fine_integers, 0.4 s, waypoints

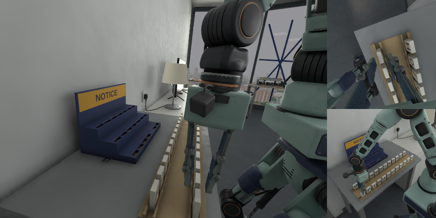R 359 283 100, 4 4 -100, 100 -8 4, 31. Base. Camera 392 544 312, 18 -94 -28, -98 -21 6
35891,28331,9992,-23089,-21281,-888,3051,0,0,0

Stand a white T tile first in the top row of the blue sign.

35553,28318,5054,-22462,-22086,-56,3052,-9,4,-1
